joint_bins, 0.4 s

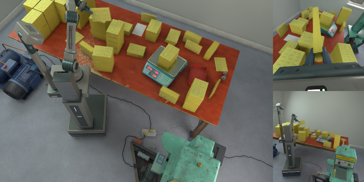R joints 15 38 28 77 112 -102 107, 598 -153 468, -21 -83 -52, -97 10 24, 21. Torso joints 601. Base. Camera -993 -492 1940, 46 -4 -89, -2 -100 3

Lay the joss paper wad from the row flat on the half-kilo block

155 110 116 163 102 156 81 19 128 128 128 128
